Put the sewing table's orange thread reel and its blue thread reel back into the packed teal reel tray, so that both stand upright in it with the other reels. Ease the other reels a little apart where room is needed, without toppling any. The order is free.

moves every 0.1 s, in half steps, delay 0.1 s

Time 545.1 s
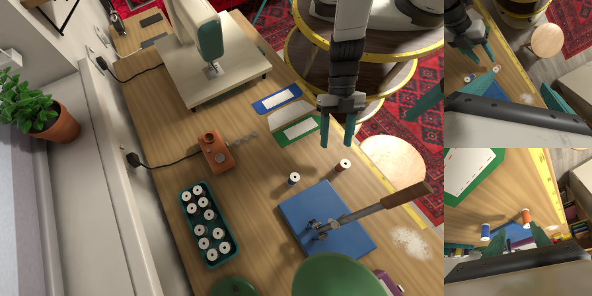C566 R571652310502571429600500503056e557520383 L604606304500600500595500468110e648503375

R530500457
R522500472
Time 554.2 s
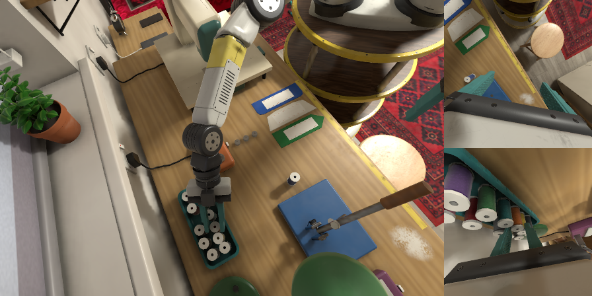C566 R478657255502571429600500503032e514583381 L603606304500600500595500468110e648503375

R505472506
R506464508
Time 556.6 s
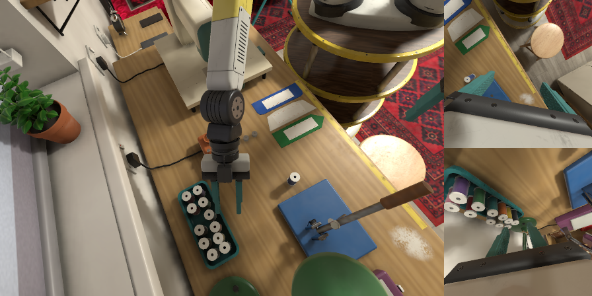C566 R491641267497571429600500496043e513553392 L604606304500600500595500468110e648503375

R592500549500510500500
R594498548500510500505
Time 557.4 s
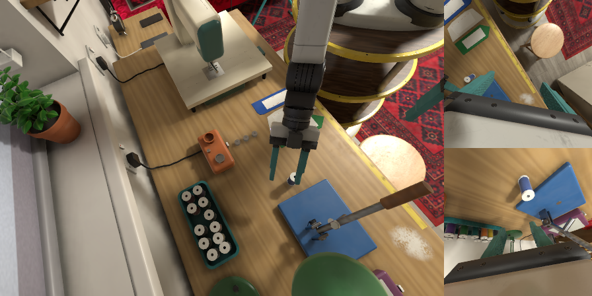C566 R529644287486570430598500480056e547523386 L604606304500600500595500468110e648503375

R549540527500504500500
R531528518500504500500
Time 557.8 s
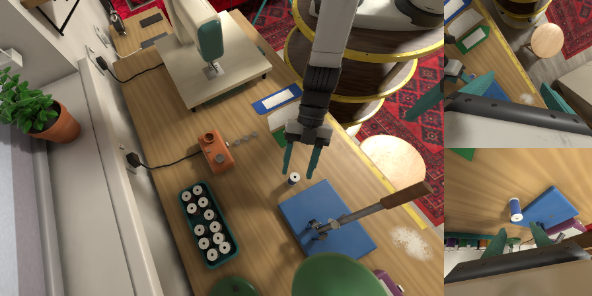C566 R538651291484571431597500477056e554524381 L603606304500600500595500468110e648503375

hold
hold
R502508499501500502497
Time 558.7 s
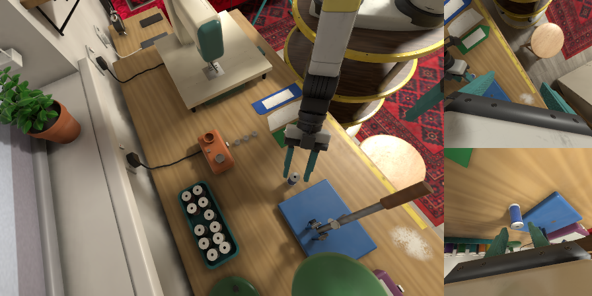C566 R538657290483571432597500477048e554529377 L603606304500600500595500468110e648503375

R503504501
hold
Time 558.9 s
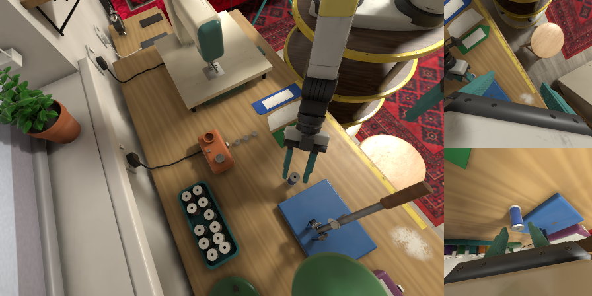C566 R537658290483571432597500476048e553530377 L603606304500600500595500468110e648503375

R504500503500500500475
hold
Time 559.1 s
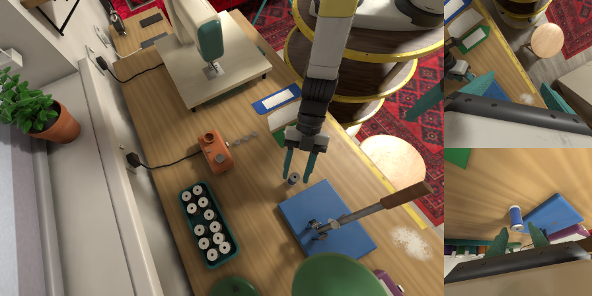C566 R537658290483571432597500476038e553530377 L604606304500600500595500468110e648503375

R503500501
hold
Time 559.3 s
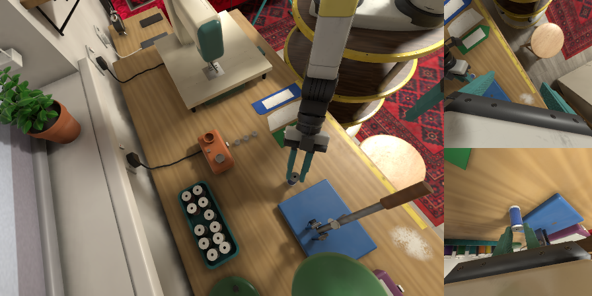C566 R537658290483571432597500476027e553530377 L603606304500600500595500468110e648503375

R503500501498500501495
hold
R504500503500500500500
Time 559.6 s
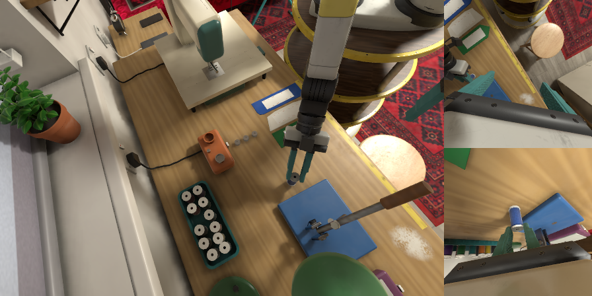C566 R537658290483570431597500476027e553530376 L603606304500600500595500468110e648503375

hold
hold
R503482501
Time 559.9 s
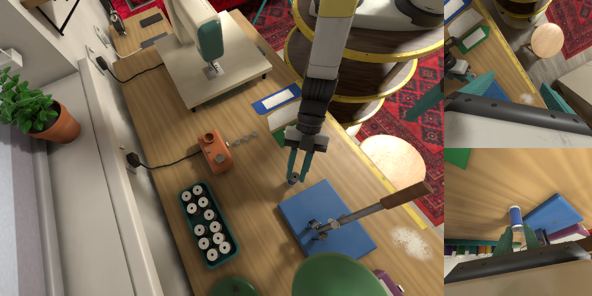C566 R537658290483571431597500476027e553530377 L603606304500600500595500468110e648503375

R503462501
R503438501
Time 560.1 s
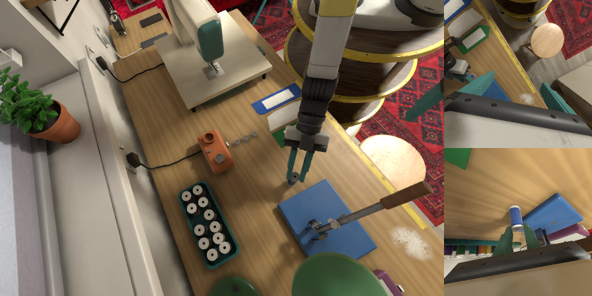C566 R537656290483571431597500476027e554527379 L603606304500600500595500468110e648503375

R496422497
R474424488
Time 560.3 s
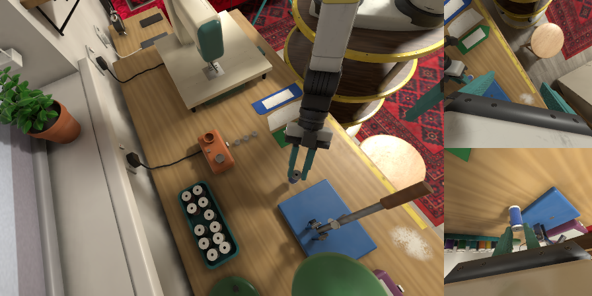C566 R538651290483571431597500476027e555524381 L603606304500600500595500468110e648503375

R449438478
R426466471
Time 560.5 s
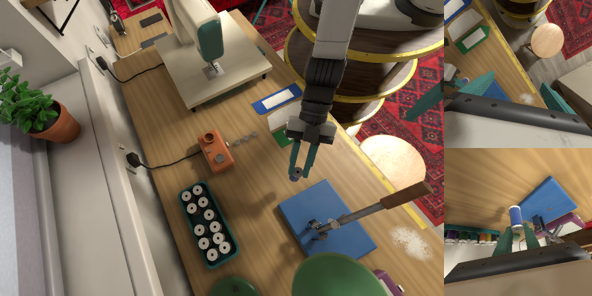C566 R533640288483571431597500476027e554519387 L604606304500600500595500468110e648503375

R413488467
R410498466
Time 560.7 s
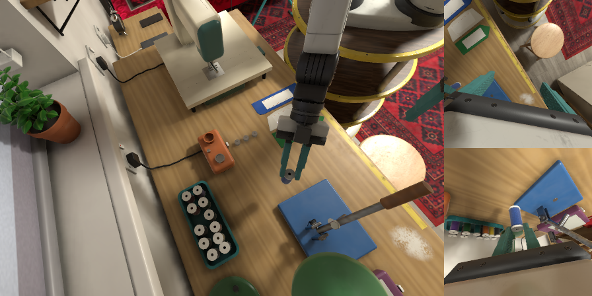C566 R527638286483571432597500476027e551519387 L603606304500600500595500468110e648503375

R410498466
R410498466
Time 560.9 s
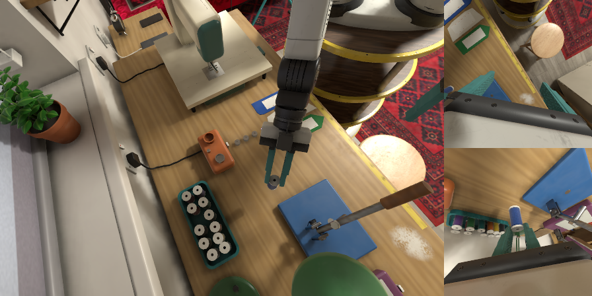C566 R517638282483571432597500476027e544523387 L603606304500600500595500468110e648503375

R410500466
R410498466
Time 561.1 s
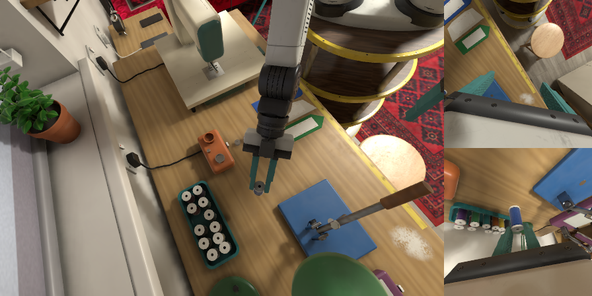C566 R504638277483571432597500476027e534530388 L603606304500600500595500468110e648503375

R410498466
R410498466
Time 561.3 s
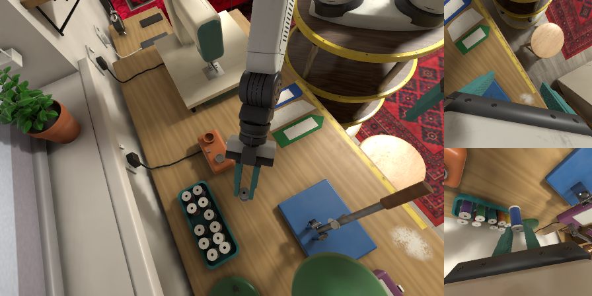C566 R494638273483571432597500476027e528537388 L603606304500600500595500468110e648503375

R412500465
R418500469
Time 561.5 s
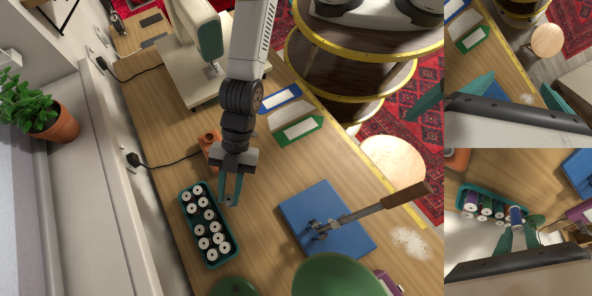C566 R486638270483571432597500476027e525540388 L603606304500600500595500468110e648503375

R427500473
R438504477
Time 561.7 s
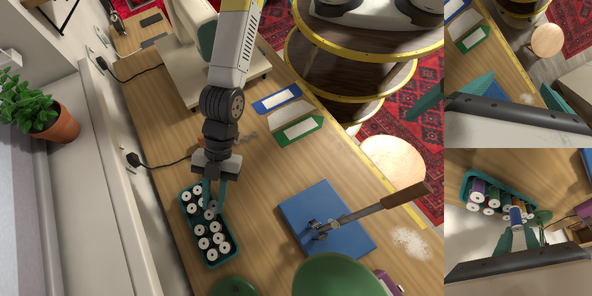C566 R476638266484571432597500477027e520548387 L603606304500600500595500468110e648503375

R448508481
R460510486
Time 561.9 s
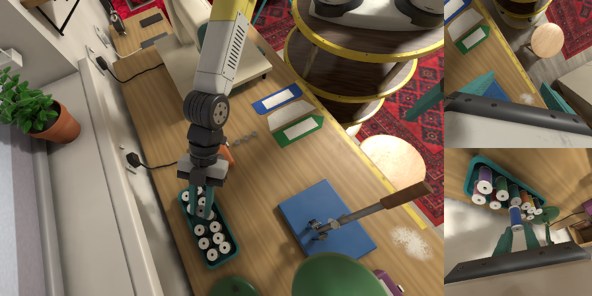C566 R467639263484571432597500477027e517559384 L603606304500600500595500468110e648503375

R473508491
R489504496
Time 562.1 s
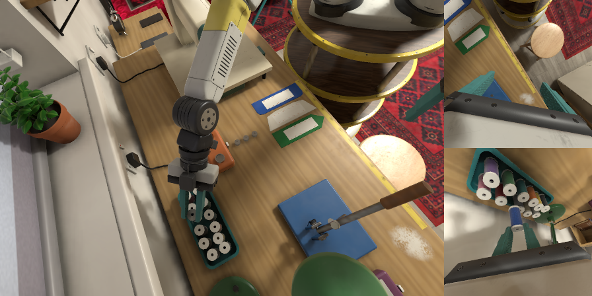C566 R464640261484571432597500477027e517562383 L603606304500600500595500468110e648503375

R501500502
R506498504
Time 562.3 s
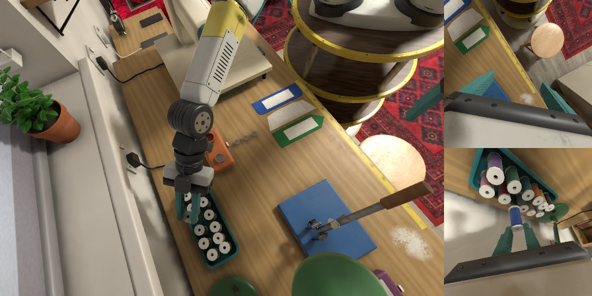C566 R461640260483571431597500476027e516566382 L603606304500600500595500468110e648503375

hold
R506500504
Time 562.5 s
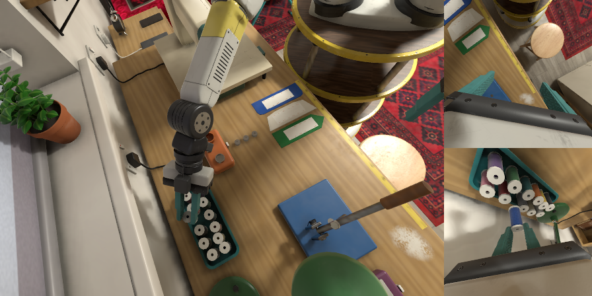C566 R461640260483571431597500476027e516566382 L604606304500600500595500468110e648503375

R507506501
R507512501
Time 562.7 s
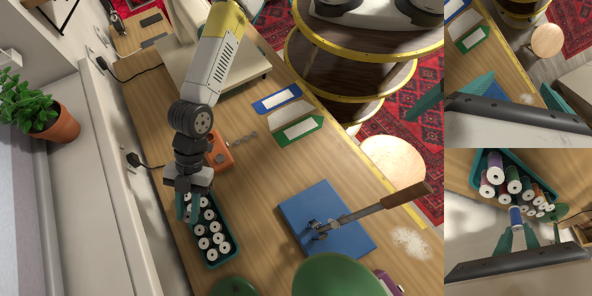C566 R461641260483571431597500476027e517566382 L604606304500600500595500468110e648503375

R505518502
R504520505
